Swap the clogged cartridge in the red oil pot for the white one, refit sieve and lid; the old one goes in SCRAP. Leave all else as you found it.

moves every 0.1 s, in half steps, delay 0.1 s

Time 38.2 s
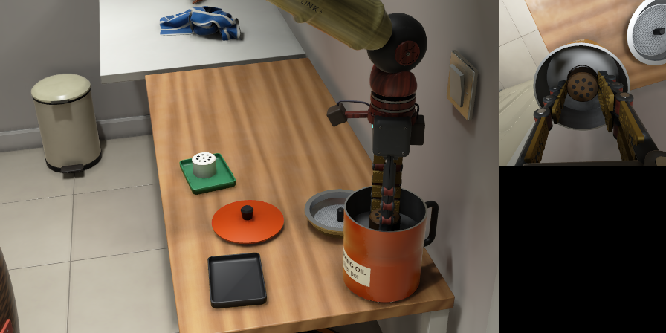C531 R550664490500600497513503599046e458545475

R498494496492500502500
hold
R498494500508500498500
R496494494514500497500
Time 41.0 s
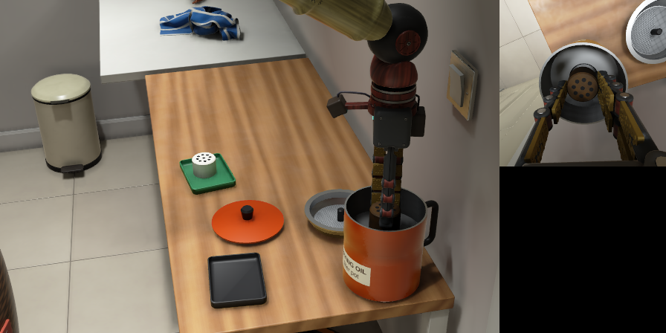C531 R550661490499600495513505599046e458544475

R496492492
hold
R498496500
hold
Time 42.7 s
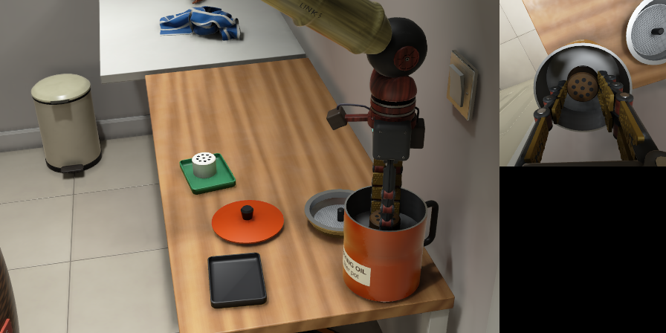C531 R550665489500600498513502599046e458546474

R496492494516500497500
R496490492
R498488498492500502500
hold
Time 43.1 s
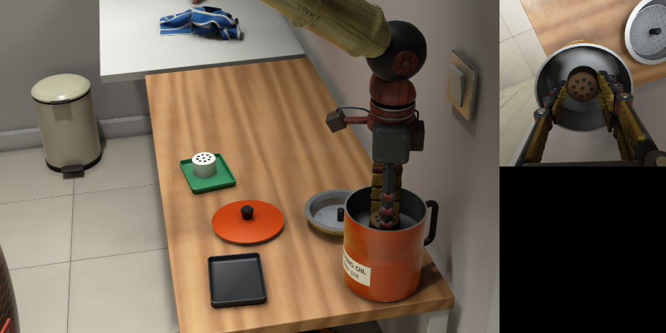C531 R549665489501600503513497599046e458544472

R498492500508500498500
R496494494514500497500
R498494496492500502500
R498494502486500501500
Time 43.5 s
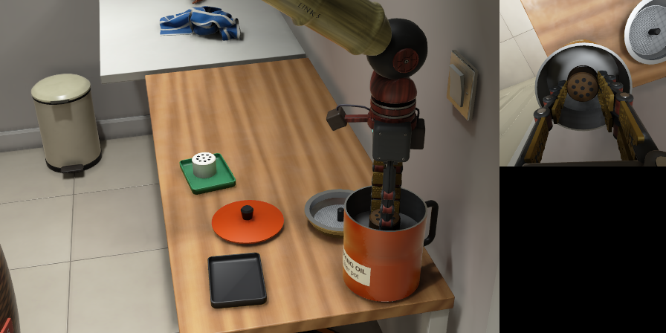C531 R549664489501600503513497599046e458544472

R498496500508500498500
hold
R498494498492502502500
R498492502486502501500
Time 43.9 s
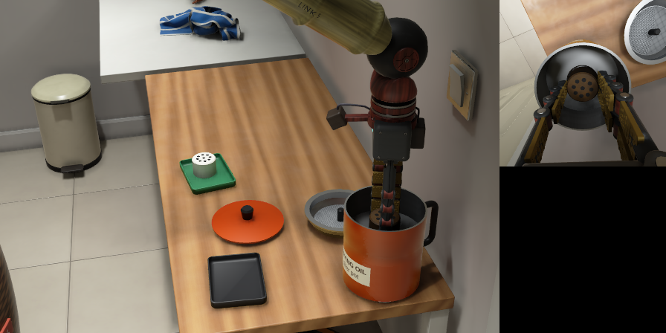C531 R549664489500600503513497599046e458544472

R498494500508500498500
R496494494
R496492496492500502500
R498492502486500501500
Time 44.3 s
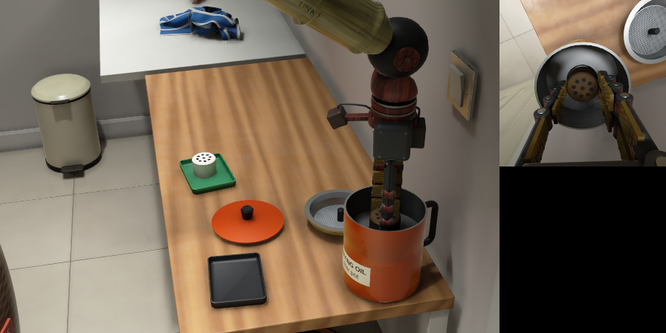C531 R549664489500600503514497599046e458544472

R498496502508500498500
R496496494514500497500
R496492494492500500500
R498492502
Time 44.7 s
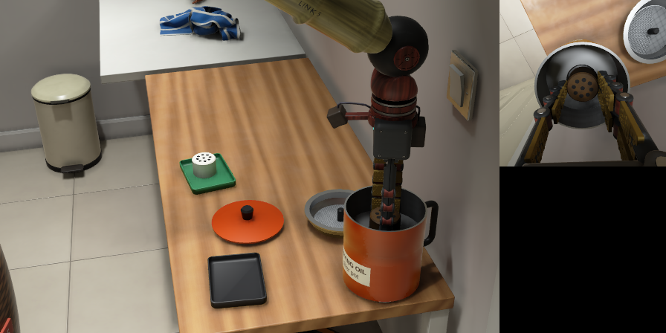C531 R550663489501600503514497599046e458544472

R498494502508500500500
R498494496514500499500
R498492496492500502500
R496492502486500501500
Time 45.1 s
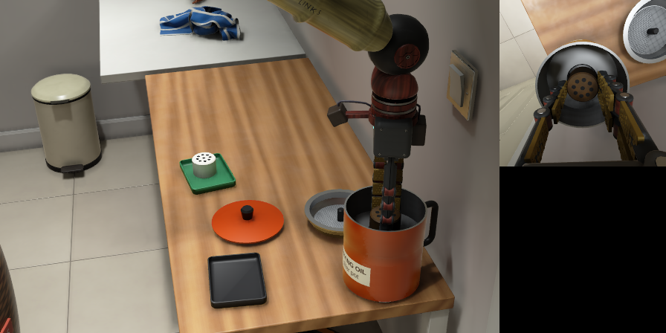C531 R550663489500600503514497599046e458544472

R496494502508500498500
R496494494
R498492494492500500500
R498492502486500501500
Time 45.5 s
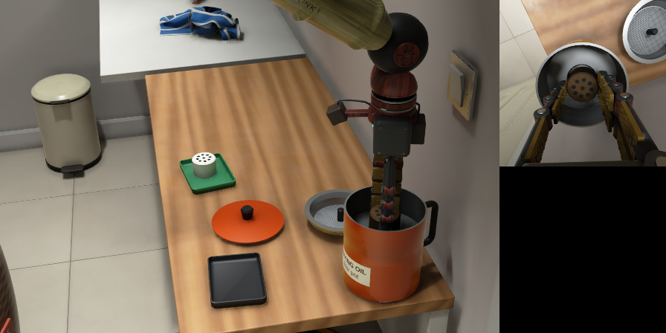C531 R549662489500600503514497599046e457543472

R496494502508500498500
hold
R498492494492500502500
R498494502482500503500
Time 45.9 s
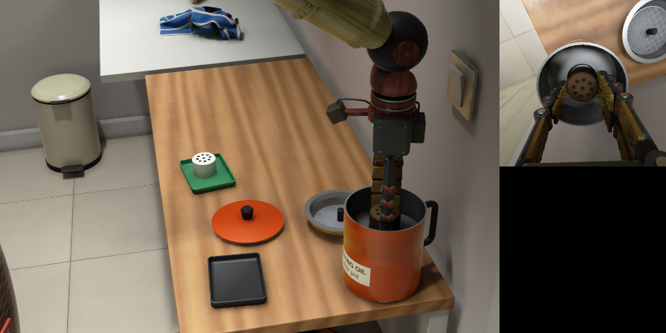C531 R549662489501600503514497599046e457542472

R498496506496500500500
R498494498508500498500
R496492492508500498500
hold
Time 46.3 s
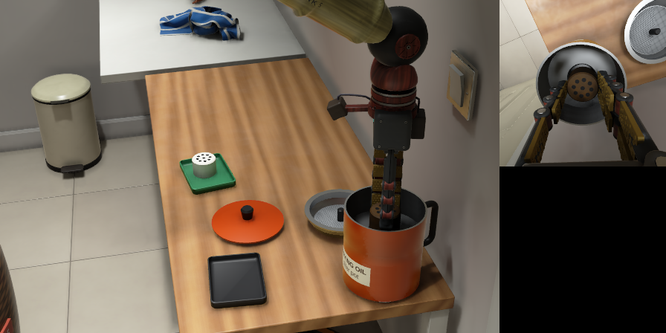C531 R550661490500600498513502599046e457543474

hold
hold
R498502500
R496506498
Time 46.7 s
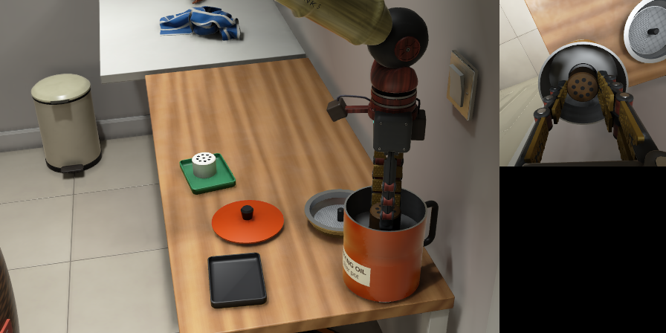C531 R550661489500600500514500599046e457543473

R496510498
R496510498
R496508500
R498506500
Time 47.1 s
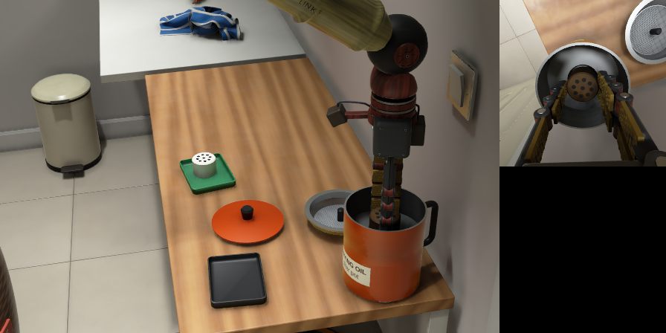C531 R549664489500600500514500599046e458545473

R498504500
hold
hold
R496500498500500500500
R498498500492500502500
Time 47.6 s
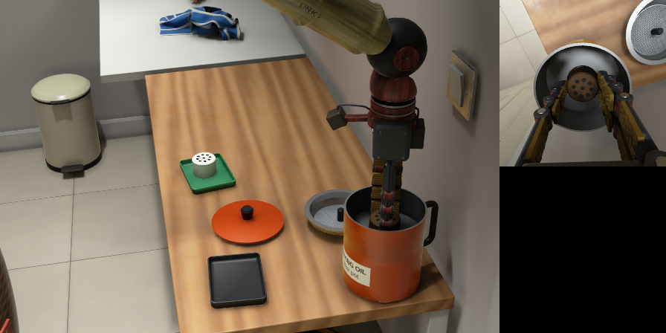C531 R549665489500600500514500599046e458545474

R498496502488500501500
R496492498504500498500
R496490492522500495500
R496488494508500498500
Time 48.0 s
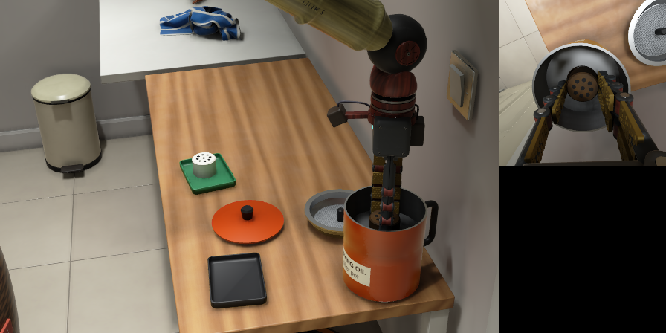C531 R550665490500600497514504599046e458546475

R498488502484500503500
R498492504494500502500
R496496496516500497500
R496496494506500498500
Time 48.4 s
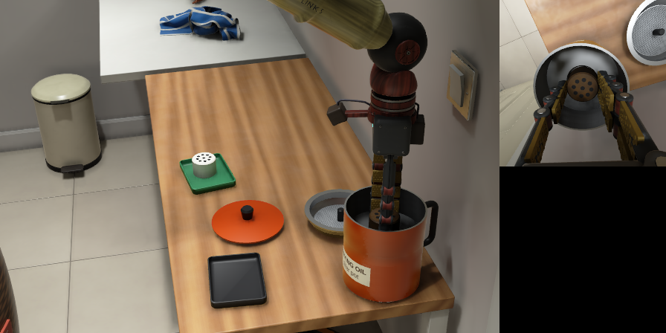C531 R549664490499600497514503599046e458545474

R498494498484500501500
R498494502494500502500
R498496498516500499500
R496494494506500498500
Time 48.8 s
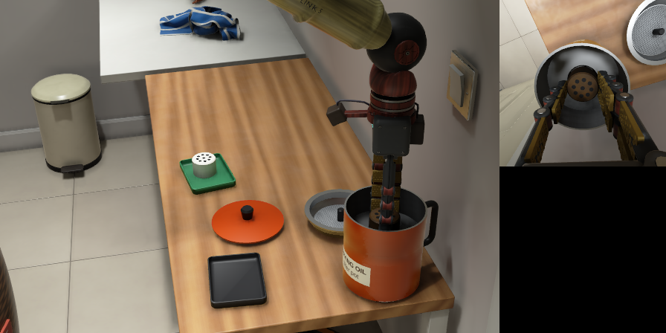C531 R550664490500600498513502599046e458545474

R496492498484500501500
R498492502494500500500
R498496498516500497500
R498494494506500500500
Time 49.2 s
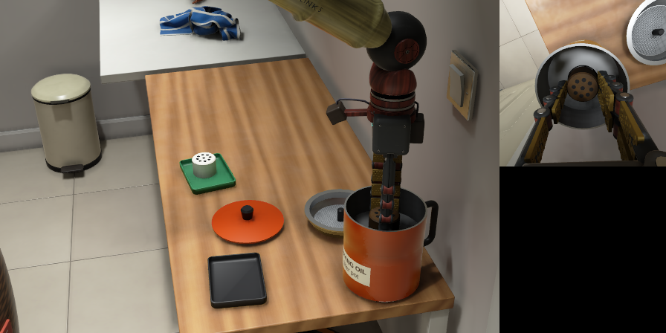C531 R549663490500600498513502599046e458545474

R498492498484500503500
R498494502494500500500
R496496498516500497500
R496492494506500498500
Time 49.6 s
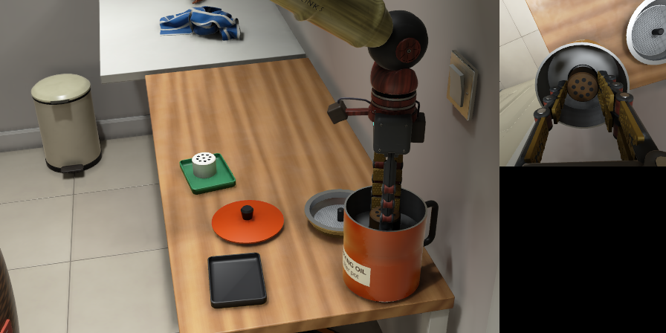C531 R550663490500600497513503599046e458545474

R496490500484500501500
R498494504494500500500
R498496498516500499500
R498492492506500500500
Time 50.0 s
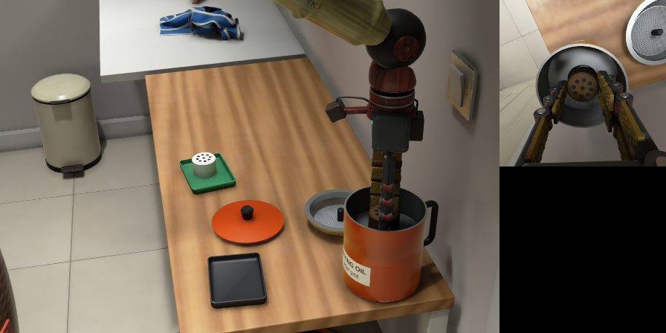C531 R549663490500600497513503599046e458544475

R498490498486502501500
R496494502496500500500
R496496498516500497500
R496492494504500498500
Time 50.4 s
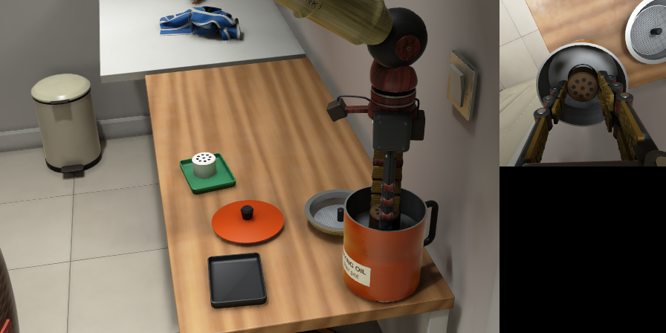C531 R549662490500600498514502599046e458544474

R498490500484500503500
R498494502496500502500
R498498498516500497500
R496492494504500498500
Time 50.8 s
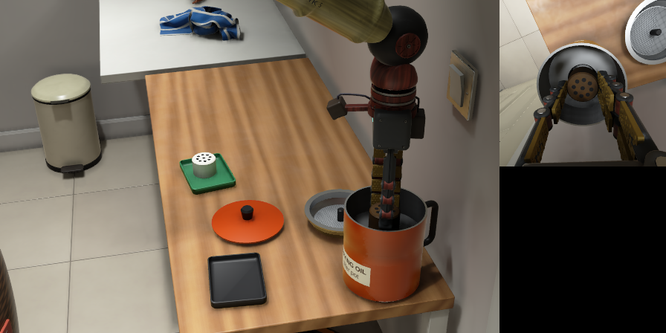C531 R549662490499600498514502599046e458544474

R496490500482500501500
R498494504488500501500
R500496502504500500500
R498492494510500499500
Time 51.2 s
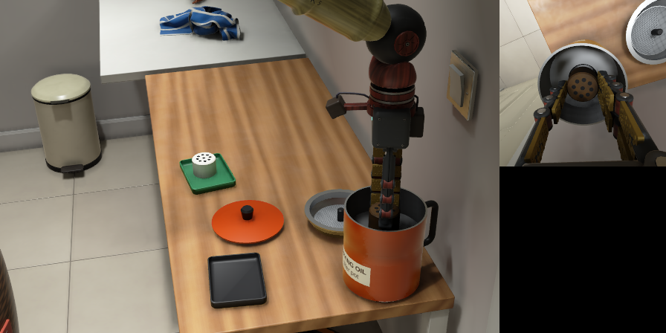C531 R549661490500600495513505599046e457544475

hold
hold
hold
R498502500
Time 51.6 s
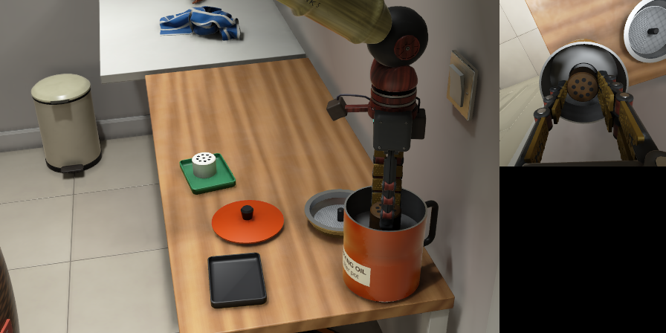C531 R549661489500600500514500599046e457543473

R496508498
R496512498
R496512498
R496510498
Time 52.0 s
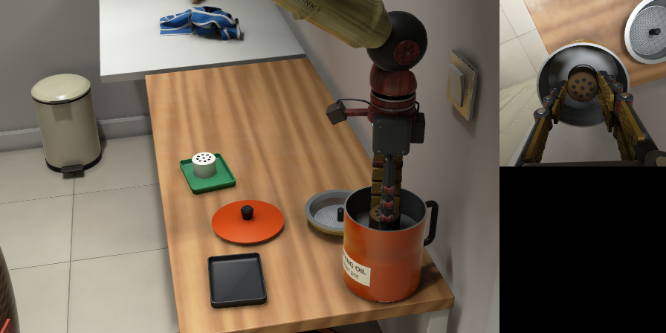C531 R549663489500600500513500599046e458544473

R496508498
R496504498
hold
hold
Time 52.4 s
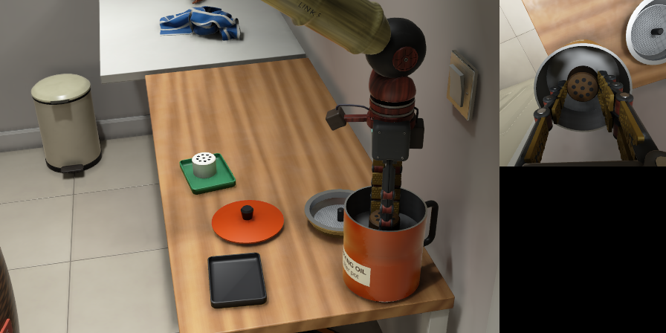C531 R549665489501600500513500599046e458545473

R498500500496500502500
R498498502488500501500
R496494500496500500500
R494492494516500497500
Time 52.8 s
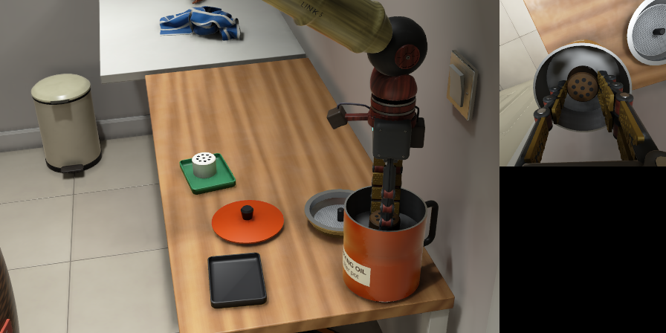C531 R550665490499600496513504599046e459546475

R496488492
R498488498492500502500
hold
R498494500508500498500
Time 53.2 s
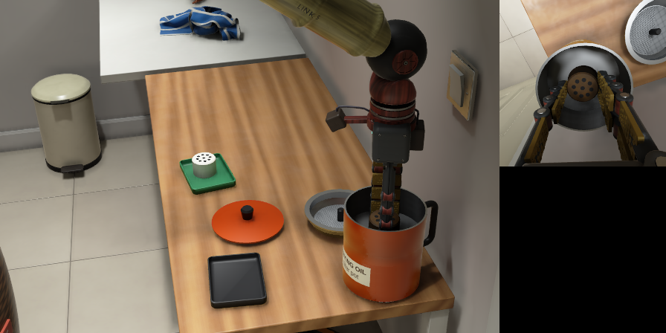C531 R549664489500600500513500599046e458545473

R496496494514500497500
R496494496494500502500
hold
R498496500508500498500
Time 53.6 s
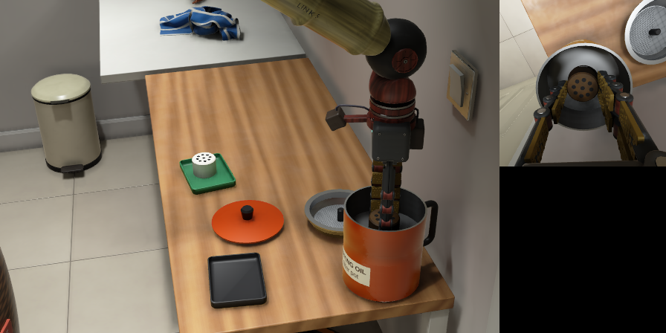C531 R549664489500600500513500599046e458545473

R498496494514500497500
R496492496492500500500
R498492502486502501500
R498494500508500498500
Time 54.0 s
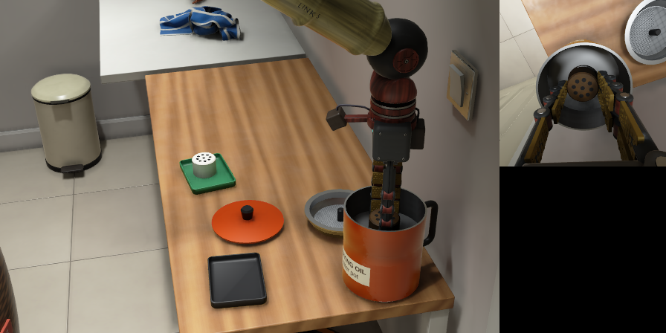C531 R549664489500600500513500599046e458544473

R496496494514500499500
R496494496492500502500
R498492502486500501500
R498494502508500498500
